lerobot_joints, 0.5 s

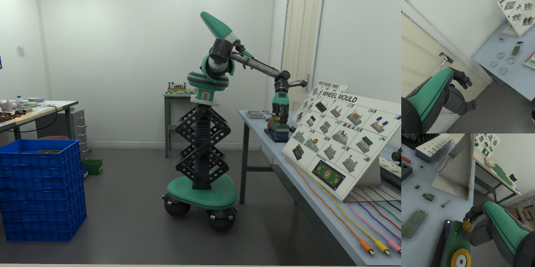R joints 34 109 -45 108 67 -82 119, 335 -613 900, 1 0 -100, -25 -97 0, 19, tips 15 30 124, 24 64 125, 6 64 124, -10 43 56, -22 41 51. L joints 131 106 -79 132 103 -90 15, 335 347 1124, 1 0 -100, -96 26 -1, 36, tips 15 -21 124, 24 -72 125, 6 -73 126, -10 -40 66, -21 -39 60. Torso joints 221. Base. Camera -78 -1841 1164, 2 97 -26, 100 -1 2
{"right_j1.pos": 34.1, "right_j2.pos": 109.5, "right_j3.pos": -45.5, "right_j4.pos": 108.4, "right_j5.pos": 66.7, "right_j6.pos": -82.3, "right_j7.pos": 119.0, "right_grip.pos": 20, "right_thumb_x.pos": 15.0, "right_thumb_y.pos": 29.8, "right_thumb_z.pos": 123.9, "right_index_x.pos": 23.7, "right_index_y.pos": 63.8, "right_index_z.pos": 125.2, "right_middle_x.pos": 5.6, "right_middle_y.pos": 63.7, "right_middle_z.pos": 124.3, "right_ring_x.pos": -9.8, "right_ring_y.pos": 42.8, "right_ring_z.pos": 56.1, "right_little_x.pos": -21.8, "right_little_y.pos": 41.4, "right_little_z.pos": 50.9, "left_j1.pos": 130.7, "left_j2.pos": 105.9, "left_j3.pos": -78.8, "left_j4.pos": 132.4, "left_j5.pos": 103.4, "left_j6.pos": -89.8, "left_j7.pos": 14.7, "left_grip.pos": 38, "left_thumb_x.pos": 15.4, "left_thumb_y.pos": -21.0, "left_thumb_z.pos": 124.0, "left_index_x.pos": 23.8, "left_index_y.pos": -72.1, "left_index_z.pos": 125.4, "left_middle_x.pos": 6.0, "left_middle_y.pos": -72.7, "left_middle_z.pos": 125.5, "left_ring_x.pos": -10.2, "left_ring_y.pos": -40.3, "left_ring_z.pos": 66.1, "left_little_x.pos": -21.1, "left_little_y.pos": -38.7, "left_little_z.pos": 59.9, "t1.pos": 221.2, "forward.pos": 0.0, "left.pos": 0.0, "turn_left.pos": 0.0}

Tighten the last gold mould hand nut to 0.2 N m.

{"right_j1.pos": 34.5, "right_j2.pos": 110.6, "right_j3.pos": -46.5, "right_j4.pos": 109.2, "right_j5.pos": 66.4, "right_j6.pos": -79.9, "right_j7.pos": 116.7, "right_grip.pos": 26, "right_thumb_x.pos": 14.6, "right_thumb_y.pos": 26.4, "right_thumb_z.pos": 124.2, "right_index_x.pos": 24.1, "right_index_y.pos": 66.9, "right_index_z.pos": 125.1, "right_middle_x.pos": 5.6, "right_middle_y.pos": 66.9, "right_middle_z.pos": 124.4, "right_ring_x.pos": -9.9, "right_ring_y.pos": 42.6, "right_ring_z.pos": 56.1, "right_little_x.pos": -21.1, "right_little_y.pos": 40.7, "right_little_z.pos": 51.8, "left_j1.pos": 130.6, "left_j2.pos": 105.9, "left_j3.pos": -78.8, "left_j4.pos": 132.4, "left_j5.pos": 103.4, "left_j6.pos": -89.8, "left_j7.pos": 14.6, "left_grip.pos": 37, "left_thumb_x.pos": 15.3, "left_thumb_y.pos": -21.2, "left_thumb_z.pos": 124.0, "left_index_x.pos": 23.7, "left_index_y.pos": -72.3, "left_index_z.pos": 125.3, "left_middle_x.pos": 5.6, "left_middle_y.pos": -72.0, "left_middle_z.pos": 125.3, "left_ring_x.pos": -10.3, "left_ring_y.pos": -40.4, "left_ring_z.pos": 65.3, "left_little_x.pos": -20.7, "left_little_y.pos": -38.8, "left_little_z.pos": 60.0, "t1.pos": 221.2, "forward.pos": 0.0, "left.pos": -0.1, "turn_left.pos": 0.0}
